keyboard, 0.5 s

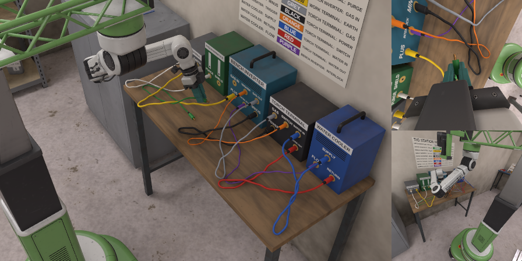R 1 1120 1387, 32 93 -16, -45 0 -89, 14. Base. Camera 2085, -1 68 73, 100 2 0

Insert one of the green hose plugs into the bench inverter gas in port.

> d35 r60 w40 q29 x14
